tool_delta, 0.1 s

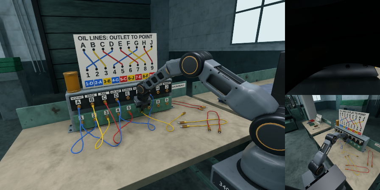R -31 377 873, -17 90 40, 92 0 39, 15. Base. Camera 452, -2 30 95, 100 5 0

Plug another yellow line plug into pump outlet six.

R508500503500501500485 B500500500
